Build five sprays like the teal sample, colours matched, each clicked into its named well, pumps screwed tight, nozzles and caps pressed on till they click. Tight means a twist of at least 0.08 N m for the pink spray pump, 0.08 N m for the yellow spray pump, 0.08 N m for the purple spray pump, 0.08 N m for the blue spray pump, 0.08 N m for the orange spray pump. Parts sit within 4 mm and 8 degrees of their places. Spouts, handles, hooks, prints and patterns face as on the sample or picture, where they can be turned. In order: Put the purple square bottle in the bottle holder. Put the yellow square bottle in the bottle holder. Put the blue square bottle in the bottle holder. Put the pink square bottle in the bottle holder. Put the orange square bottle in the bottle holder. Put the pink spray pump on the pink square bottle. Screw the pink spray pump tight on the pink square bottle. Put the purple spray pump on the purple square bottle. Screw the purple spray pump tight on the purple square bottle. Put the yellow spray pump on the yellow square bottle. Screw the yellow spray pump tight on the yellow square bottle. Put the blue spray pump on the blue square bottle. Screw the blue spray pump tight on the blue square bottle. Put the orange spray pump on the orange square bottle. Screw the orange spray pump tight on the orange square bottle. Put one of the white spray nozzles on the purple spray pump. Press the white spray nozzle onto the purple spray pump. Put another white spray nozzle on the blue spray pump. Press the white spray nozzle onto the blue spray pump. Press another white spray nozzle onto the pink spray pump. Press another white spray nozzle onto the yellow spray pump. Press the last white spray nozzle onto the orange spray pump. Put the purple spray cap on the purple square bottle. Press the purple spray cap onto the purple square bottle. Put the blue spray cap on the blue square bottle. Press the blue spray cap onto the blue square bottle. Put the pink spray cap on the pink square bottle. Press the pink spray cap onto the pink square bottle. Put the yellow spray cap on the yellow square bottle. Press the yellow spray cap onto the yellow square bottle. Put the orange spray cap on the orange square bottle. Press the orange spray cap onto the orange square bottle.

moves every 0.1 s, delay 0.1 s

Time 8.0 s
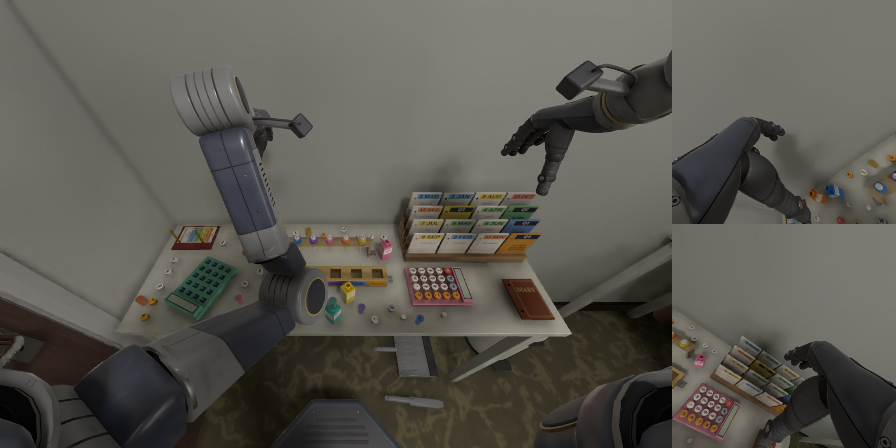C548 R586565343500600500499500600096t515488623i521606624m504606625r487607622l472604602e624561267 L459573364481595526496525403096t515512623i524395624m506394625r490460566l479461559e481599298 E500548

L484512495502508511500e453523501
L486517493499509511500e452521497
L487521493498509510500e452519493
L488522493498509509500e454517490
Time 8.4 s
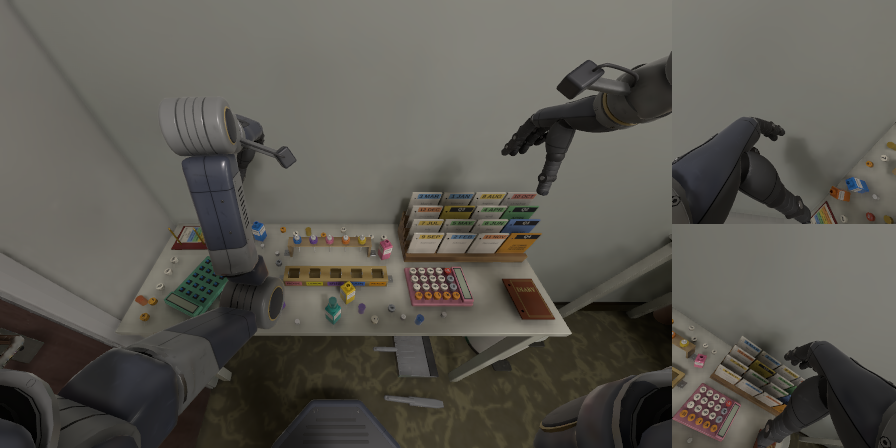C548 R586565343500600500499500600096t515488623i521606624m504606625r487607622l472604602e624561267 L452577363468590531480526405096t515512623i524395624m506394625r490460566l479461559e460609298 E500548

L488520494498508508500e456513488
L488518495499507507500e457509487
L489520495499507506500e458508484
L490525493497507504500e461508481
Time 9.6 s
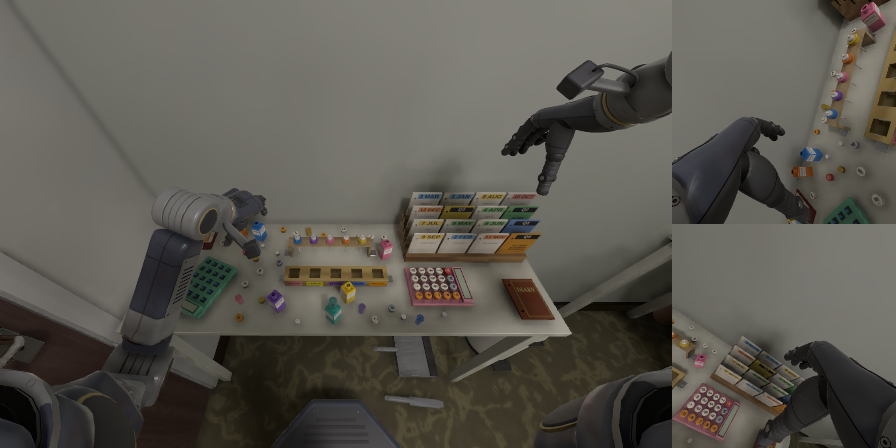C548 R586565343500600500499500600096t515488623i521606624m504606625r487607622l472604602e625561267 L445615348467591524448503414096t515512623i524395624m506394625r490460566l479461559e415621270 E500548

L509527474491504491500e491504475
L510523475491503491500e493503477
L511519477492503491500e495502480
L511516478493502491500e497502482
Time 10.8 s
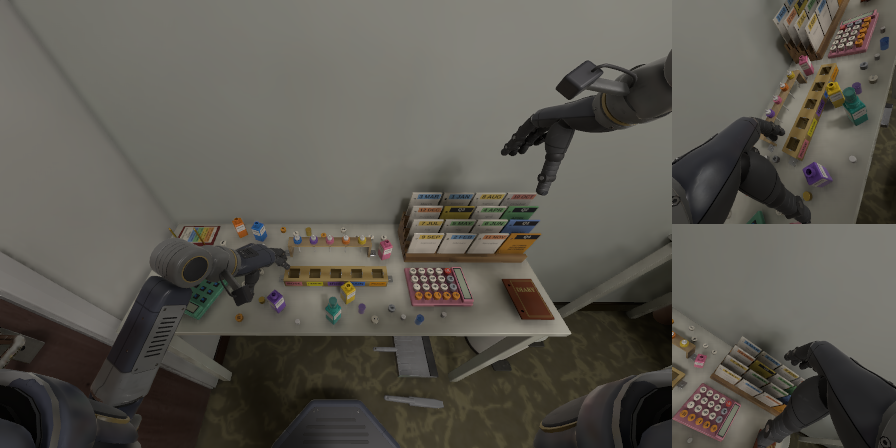C548 R586565344500600500499500600096t515488623i521606624m504606625r487607622l472604602e625561267 L459636325499600501440500420096t515512623i524395624m506394625r490460566l479461559e410625247 E500548

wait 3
L499499499
L499499498
L499499498
hold
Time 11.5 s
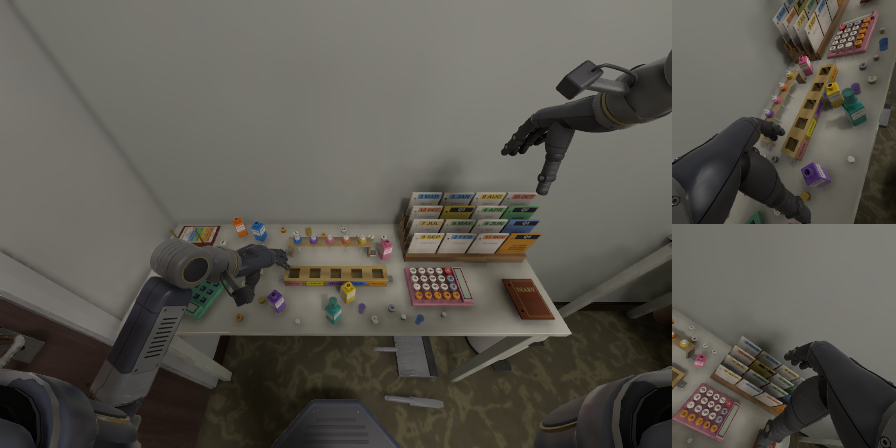C548 R586565344500600500499500600096t515488623i521606624m504606625r487607622l472604602e624561267 L459636324500600500440500420096t515512623i524395624m506394625r490460566l479461559e410625247 E500548

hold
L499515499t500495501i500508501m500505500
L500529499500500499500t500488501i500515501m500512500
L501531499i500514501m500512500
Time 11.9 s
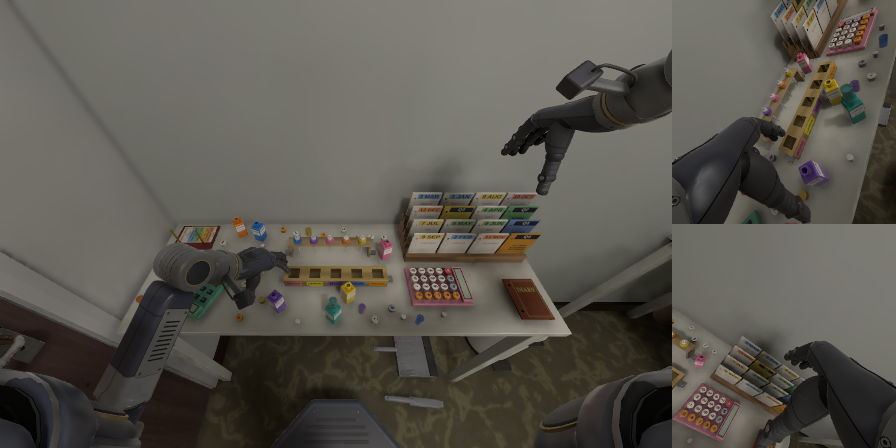C548 R586565344500600500499500600096t515488623i521606624m504606625r487607622l472604602e625561267 L459640324500600500440500420096t515510624i524399625m506396625r490460566l479461559e412626245 E500548

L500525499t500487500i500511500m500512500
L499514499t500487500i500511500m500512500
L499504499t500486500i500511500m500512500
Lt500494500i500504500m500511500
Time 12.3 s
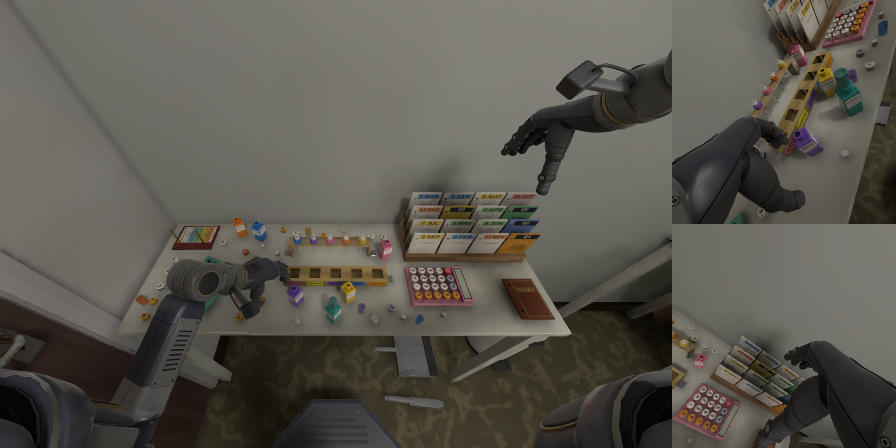C548 R586565344500600500499500600096t515488623i521606624m504606625r487607622l472604602e624561267 L459649324501600500440500420064t515493624i524416626m506413625r490460566l479461559e418629238 E500548

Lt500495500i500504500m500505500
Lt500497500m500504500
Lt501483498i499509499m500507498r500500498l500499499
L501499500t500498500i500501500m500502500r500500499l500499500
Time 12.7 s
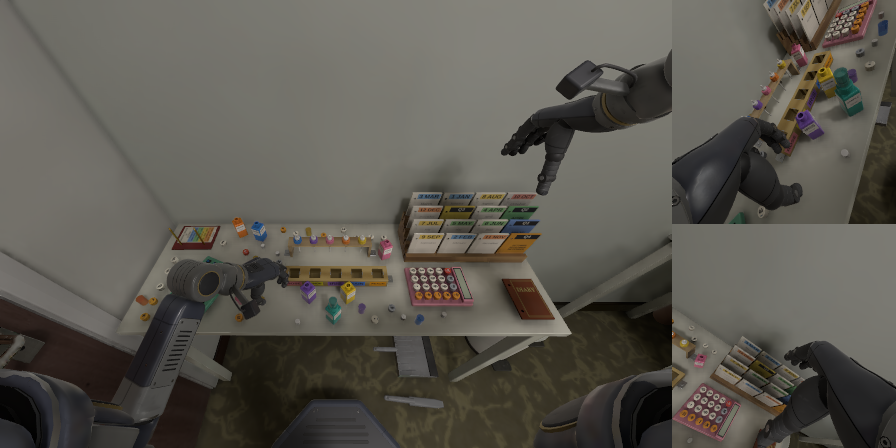C548 R586565344500600500499500600096t515488623i521606624m504606625r487607622l472604602e624561267 L459649324500600500440500420052t515487624i524421626m506420625r490460566l479461559e418629238 E500548

L510495503500501500500t501484498i499508499m500508499r500500499l500500499
L521492506t499507501i500497500m500497501r500500501l500500501
L533494509500501500500
L538499511500502500500
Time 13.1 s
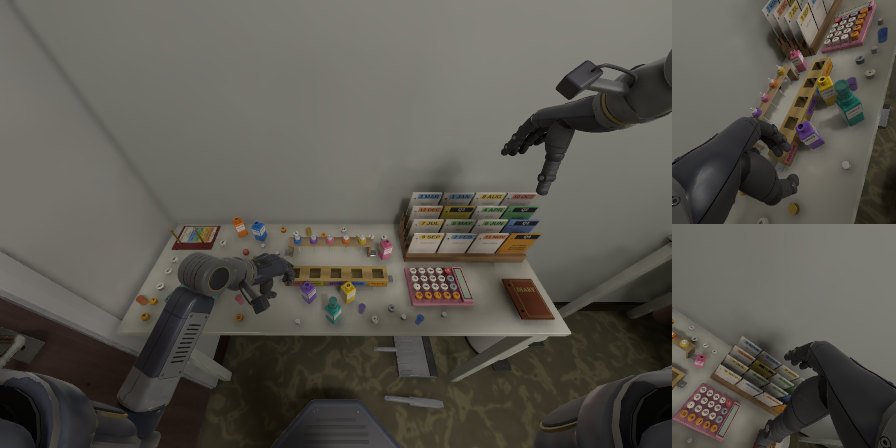C548 R586565344500600500499500600096t515488623i521606624m504606625r487607622l472604602e625561267 L465647326500600500439500421037t515478624i523426625m506425625r490460566l479461559e418629243 E500548

L527508508t500504500
L513515503501501500500
L504511499
hold
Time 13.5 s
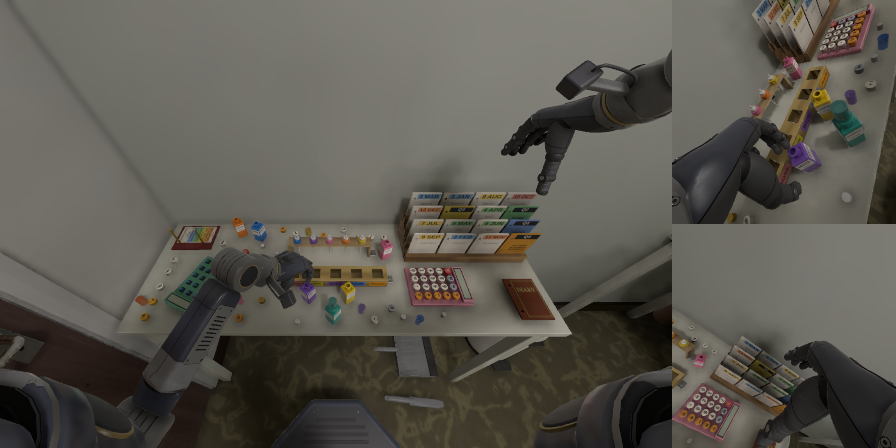C548 R586565344500600500499500600096t515488623i521606624m504606625r487607622l472604602e624561267 L475651329500600499437499422048t515485624i523422625m506422625r490460566l479461560e419629250 E500548

hold
hold
L507498502500501500500
L513497504500502500500
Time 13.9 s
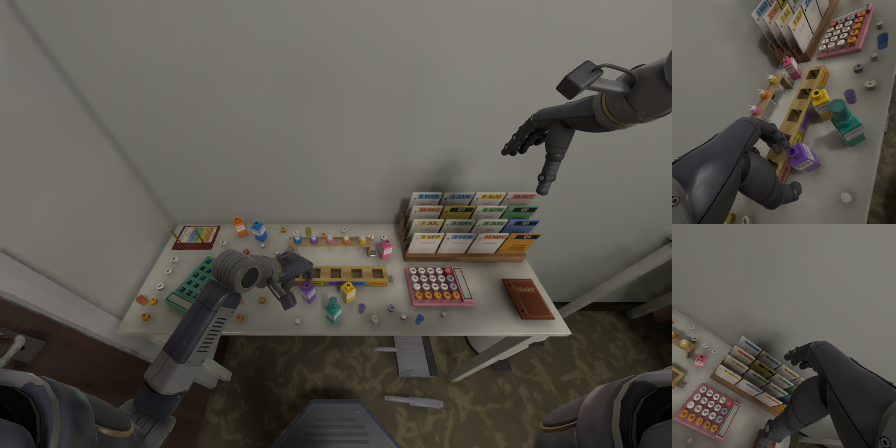C548 R586565344500600500499500600096t515488623i521606624m504606625r487607622l472604602e624561267 L475651330500600500437500422048t515485624i523422625m506422625r490460566l479461560e420630249 E500548

L512500503500502500500
L508502501500502500500
L503502500
hold
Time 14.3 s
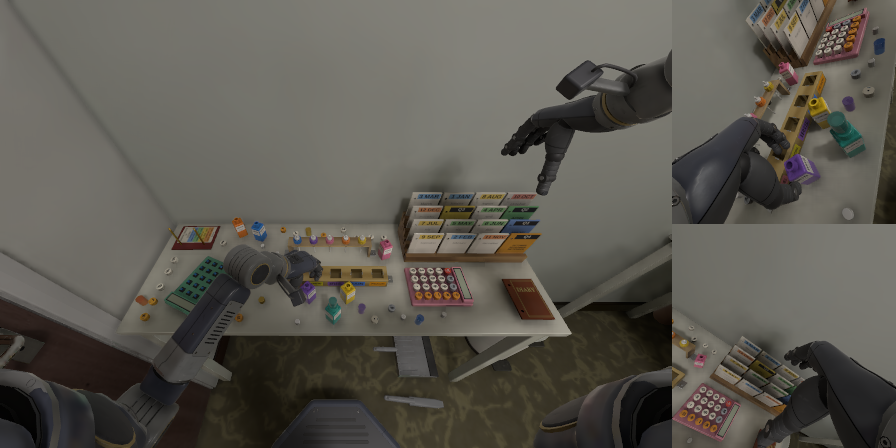C548 R586565344500600500499500600096t515488623i521606624m504606625r487607622l472604602e624561267 L481652331500600500435500424048t515485624i523422625m506422625r490460566l479461560e420629254 E500548

hold
L500499499
hold
L499501499t500495500i500504500m500504500
L500509499t500494500m500505500e500500496
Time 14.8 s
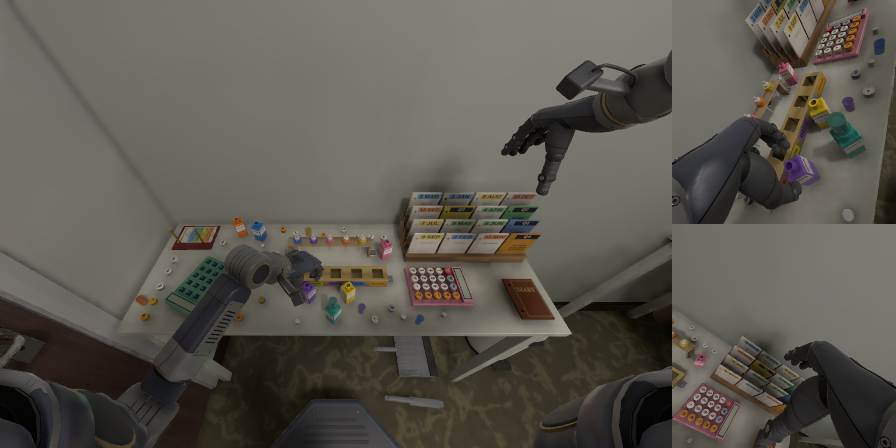C548 R586565344500600500499500600096t515488623i521606624m504606625r487607622l472604602e624561267 L481652331500600500435500424048t515485624i523422625m506422625r490460566l479461560e420629255 E500548

L500517499i500504500e502502493
L499517499t500496500i500504500m500505500
L499512499501501500500t500496500i500504500m500505500
L500506499i500504500m500505500
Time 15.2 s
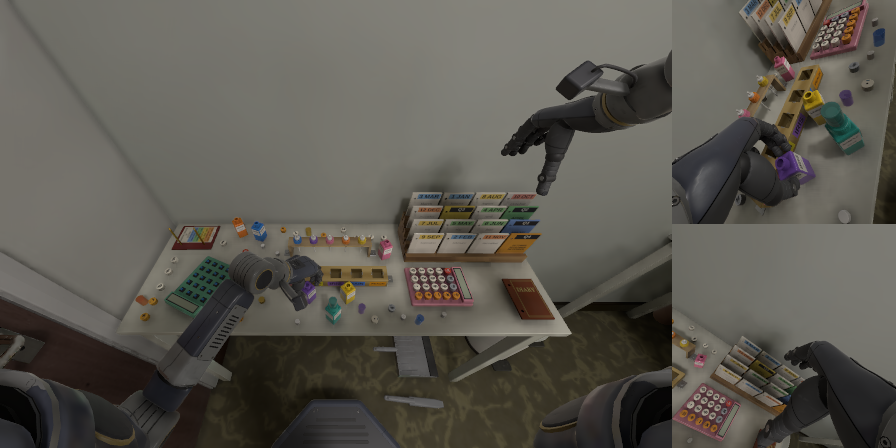C548 R586565344500600500499500600096t515488623i521606624m504606625r487607622l472604602e624561267 L481658331500600500435500424036t515478624i523428625m506428625r490460566l479461560e421629252 E500548

L499502499500500500500t500496500i500504500m500505500
Lt500496500i500504500m500505500
L499499499t500501500i500504500m501500500
Lt500496499i500501500m500502499
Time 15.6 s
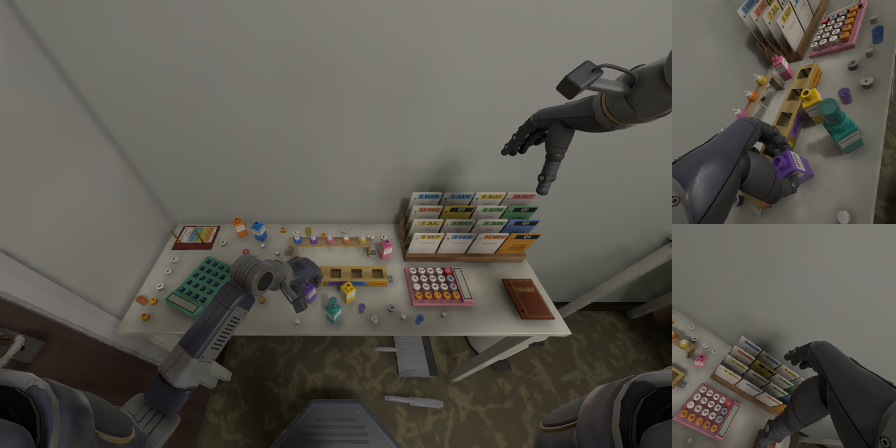C548 R586565344500600500499500600096t515488623i521606624m504606625r487607622l472604602e624561267 L481659331500600500434500425029t515476625i523432625m506432626r490460566l479461560e421630251 E500548

L499498499t501487497i500504499m500505498r500500498l500500498
L499493499t502478494i499507498m500509497r500500497
L500487499500499500500t502478494i499509497m500510496l501500497
L501479501500492500500i499511497m500512496r500500497
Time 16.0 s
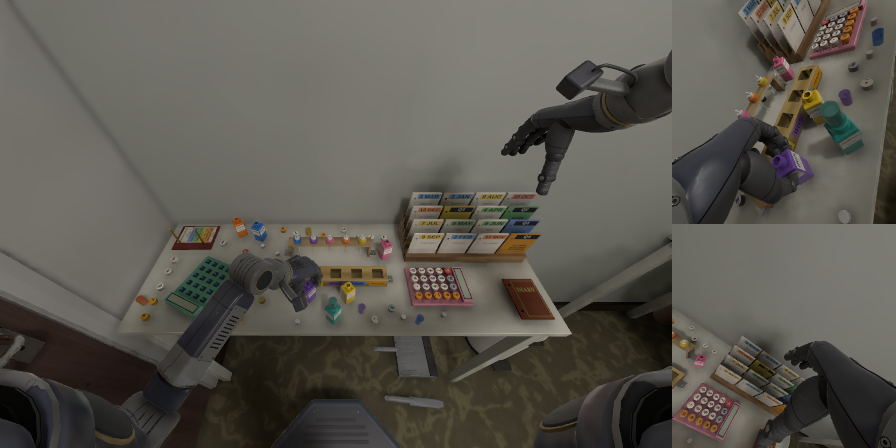C548 R586565344500600500499500600096t515488623i521606624m504606625r487607622l472604602e624561267 L481657331500600500435500424027t515474624i523432625m506432625r490459564l478461558e421630252 E500548

L504473503500486500500m499512496r500500497l501499498
L509473506500483500500l501500498
L513476510500483500500t501479494m499511496r499500497l500500498
L518482514500483500500
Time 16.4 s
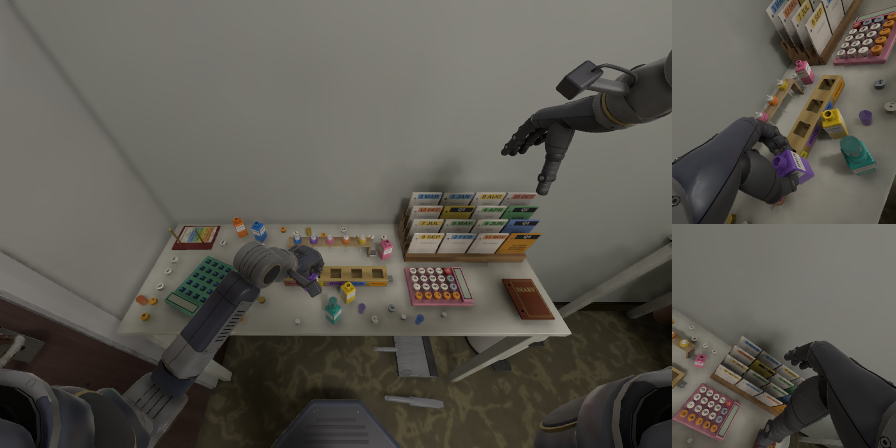C548 R586565344500600500499500600096t515488623i521606624m504606625r487607622l472604602e624561267 L484646334500600500452500412026t516474624i524433625m506433625r491460561l479460555e422629259 E500548

L521488516500483500500r500500497l500500498
L523492517501483500500
L523496518501482500500r500499497l500499498
L522503517501482499500
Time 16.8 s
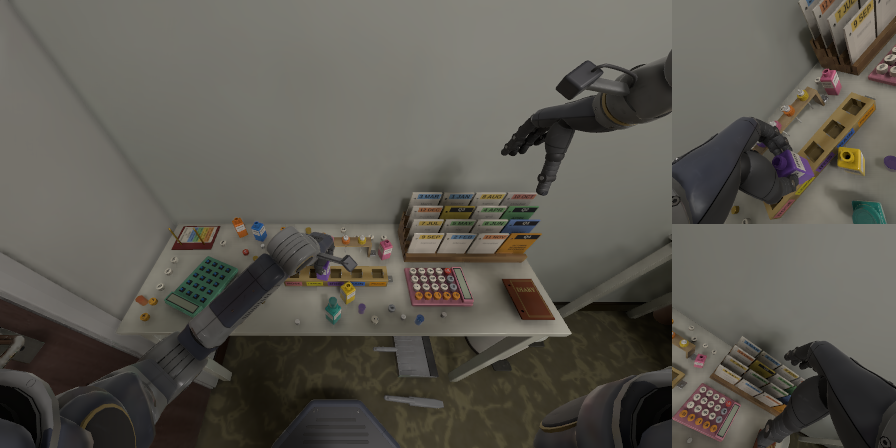C548 R586565344500600500499500600096t515488623i521606624m504606625r487607622l472604602e624561267 L493642341499600500476500403026t515474624i524433625m506433625r490460558l479460553e427624274 E500548

L520509515501484499500e519491522
L512513509500487500500r500499499l500499499
L504514503500491500500
L500510499
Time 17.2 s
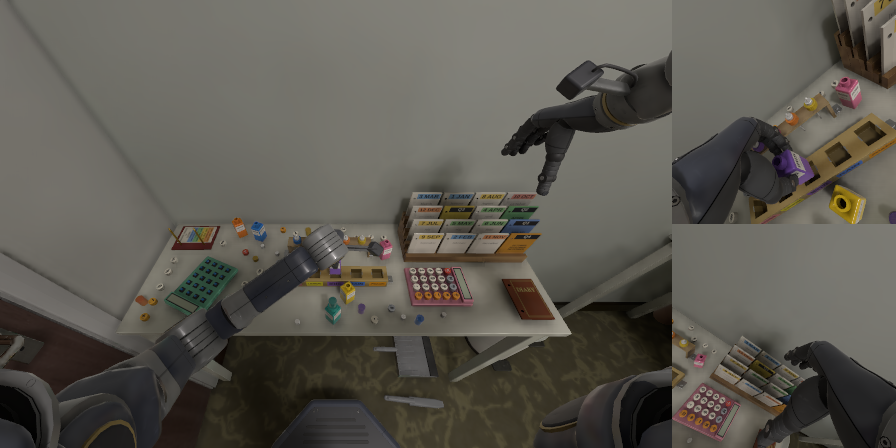C548 R586565343500600500499500600096t515488623i521606624m504606625r487607622l472604602e624561267 L500646347500600500498500400026t515474624i524433625m506433625r490459557l478459552e434621284 E500548

Lt502479494r499498499
L499499499501500500500
hold
L500499499500500500500
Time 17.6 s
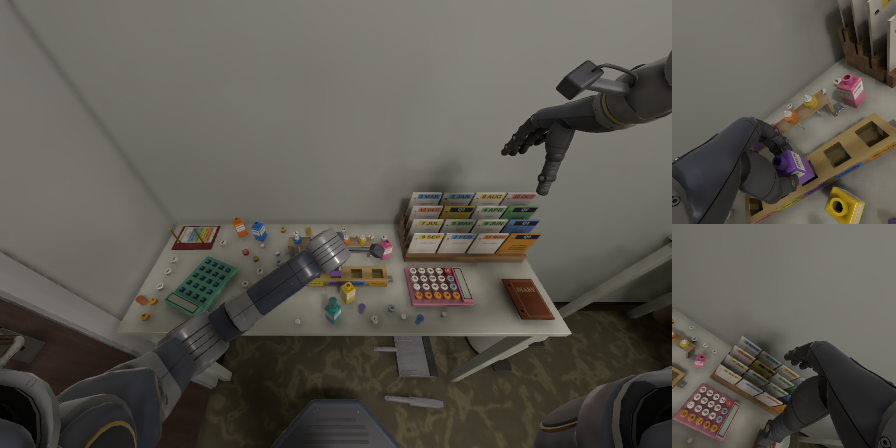C548 R586565343500600500499500600096t515488623i521606624m504606625r487607622l472604602e624561267 L500648347500600500500500400026t515474624i524433625m506433625r490457556l478458551e435622283 E500548

L499500499
L499502500
L499505500
L499506499
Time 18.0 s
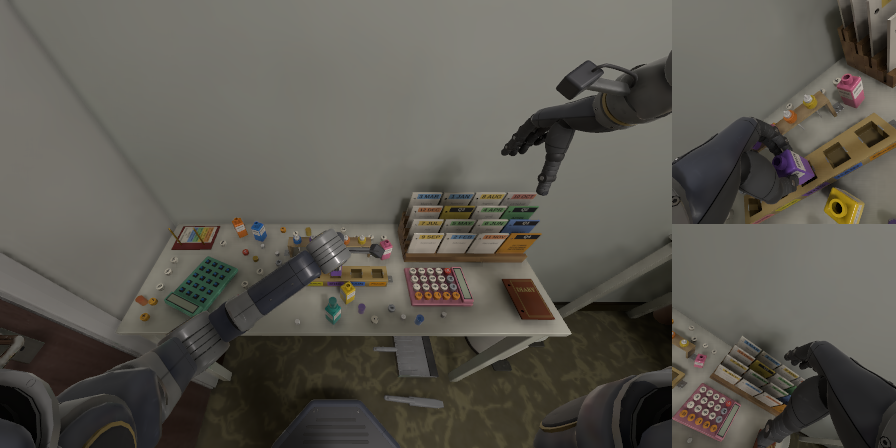C548 R586565343500600500499500600096t515488623i521606624m504606625r487607622l472604602e624561267 L501649347500600500500500400027t515474624i524433625m506433625r489457556l478458551e435622283 E500548

L499506499
L499506499
L499506499
L499505499
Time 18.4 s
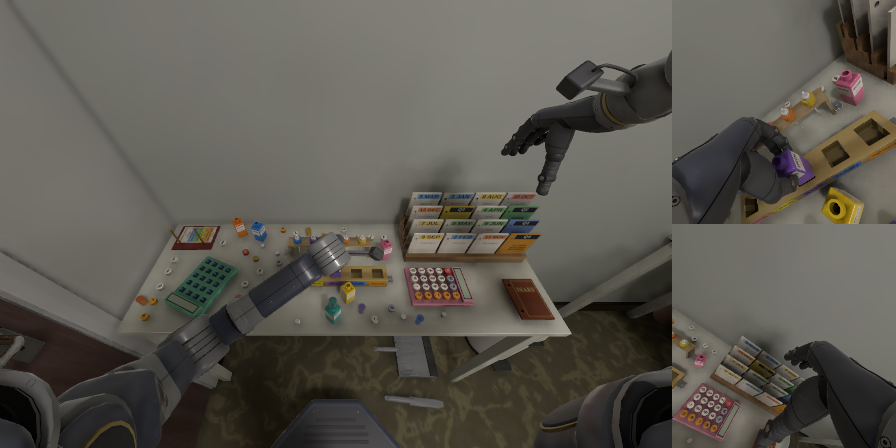C548 R586565343500600500499500600096t515488623i521606624m504606625r487607622l472604602e624561267 L501651348500600500500500400027t515475624i524433625m506433625r489457556l478458551e435623282 E500548

hold
hold
hold
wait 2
L499504499501505500500t503468488i498515495m499516494r500500501
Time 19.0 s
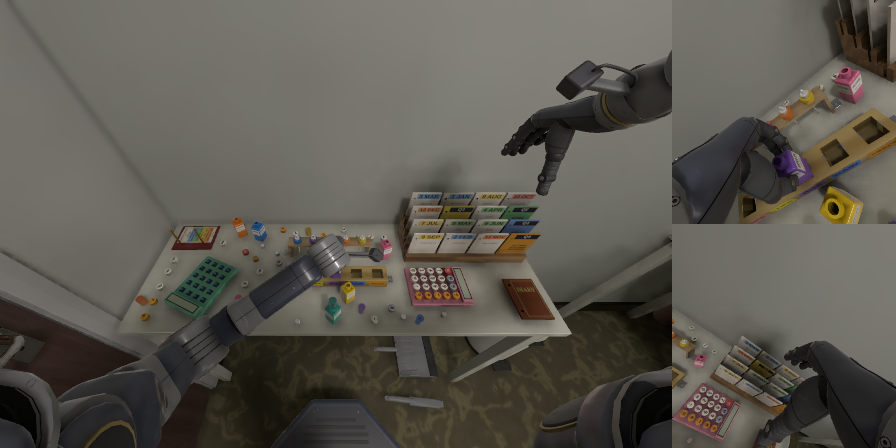C548 R586565343500600500499500600096t515488623i521606624m504606625r487607622l472604602e624561267 L501652347500600500500500400027t515475624i524433625m506433625r489457556l478458551e435623281 E500548

L499508499501510500500t504459482i497520493m499520491
L498510499500514500500t504459481
L498511500500516499500t504458481i497521493m500521491r500500499
L498512499499511500500i498522492m500520491
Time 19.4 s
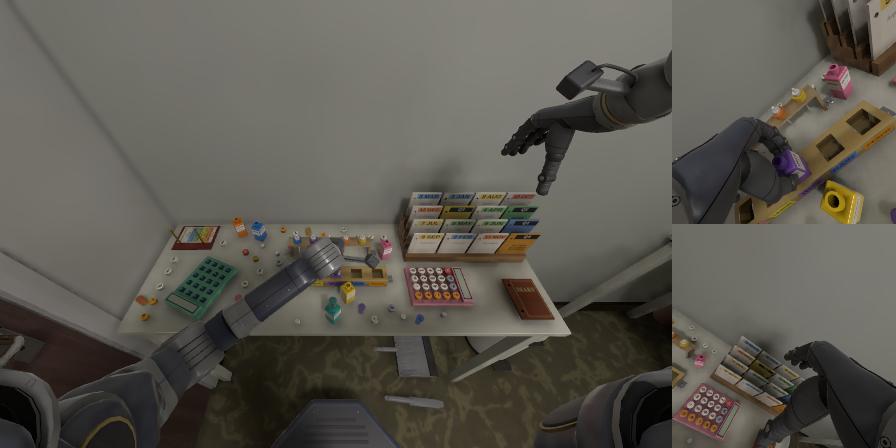C548 R586565343500600500499500600096t515488623i521606624m504606625r487607622l472604602e624561267 L500655347499600501487500401026t517474624i523433625m506434625r490457557l478458551e433624279 E500548

L498513498e496500499
L499515498498501501500t499458480m498518492e499500500
L499519497497500501500t500458480i498521493m498519491e501502498
R499500501 L499519497
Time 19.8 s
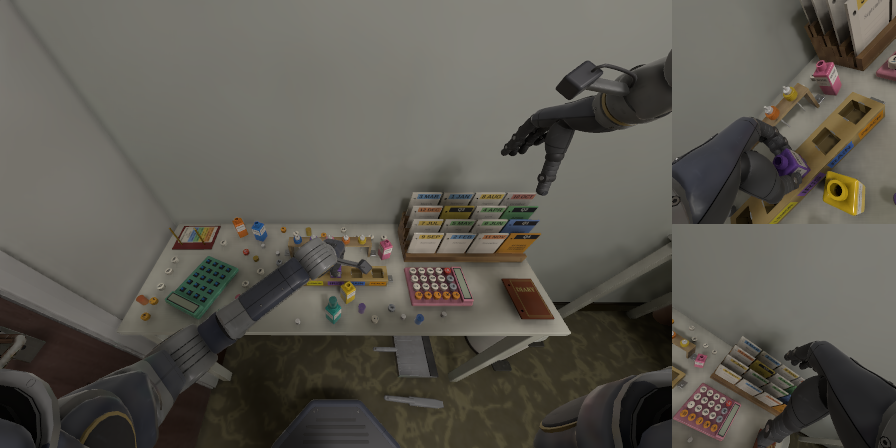C548 R586565344500600500499500600096t515488623i521606624m504606625r487607622l472604602e624561268 L500657348500600501478501403025t520474624i523433625m508436624r490457556l478459551e431624278 E500548

hold
L499513497498500501500
L500508498499500501500
L500507498
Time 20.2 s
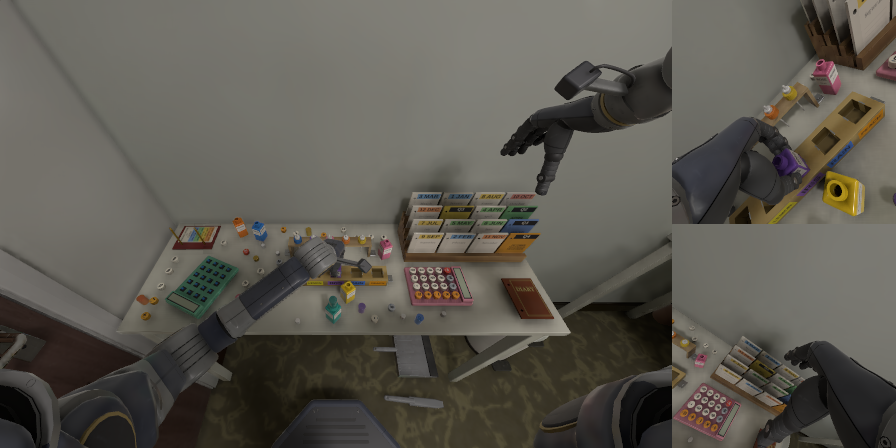C548 R586565344500600500499500600096t515488623i521606624m504606625r487607622l472604602e624561269 L500658349500600500478500402025t520474624i523433625m507436624r490457556l478459551e431624279 E500548

hold
hold
L500503498500500500500t499477493i499511497m499509497
L501500498t500501500i500501500m500501500
L501499499t500502500i500499500m500499500
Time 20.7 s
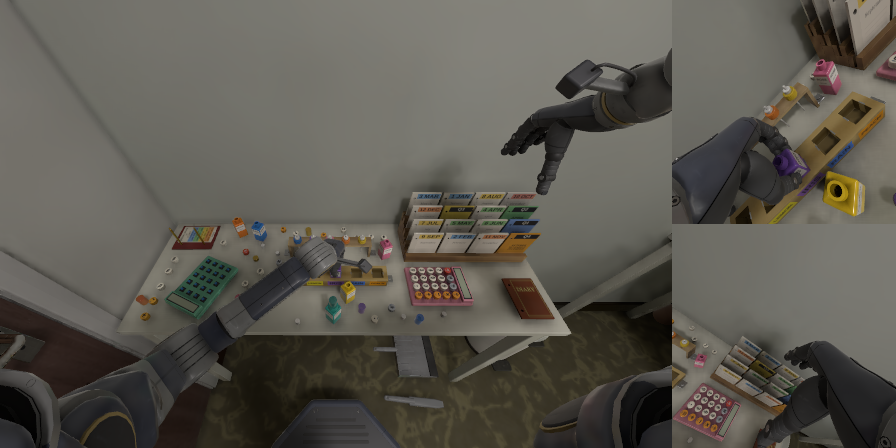C548 R586565344500600500499500600096t515488623i521606624m504606625r487607622l472604602e624560268 L500657348500600500478500402025t520475624i523433625m507436624r490457556l478459551e431624278 E500548

L500498498t500502500i500497500m500497500
L500493498501501500500t500502500i500496500m500496500
L500487498t499507500i500492500m500492500r500501502l500501501
L499480499t497508500i500490500m500489500r501503503l501503503
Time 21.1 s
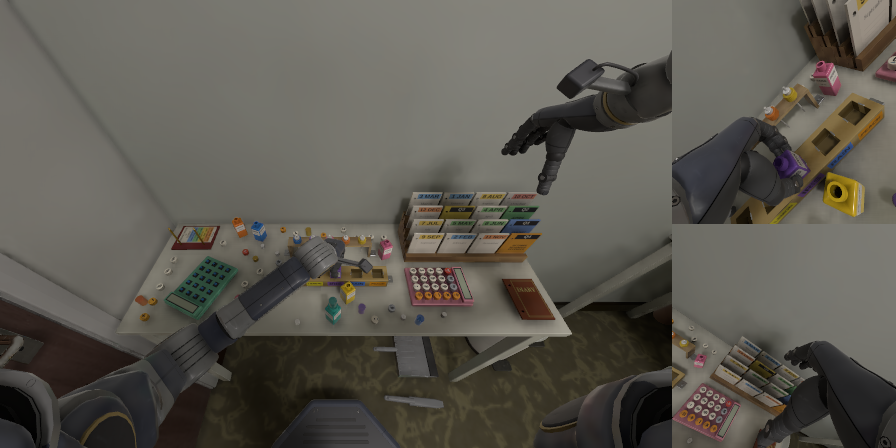C548 R586565343500600500499500600096t515488623i521606624m504606625r487607622l472604602e624560267 L500656347500600500477500403032t520478624i523430625m507433624r490457556l478459551e431624278 E500548

L499477499500501499500t496506500i501494500m500491501r500502506l501502505
L501478496500507500500t496502500r500501504
L503481492500514500500r500500503
L505486487500517500500m499499500r500500502l500500502e491494504
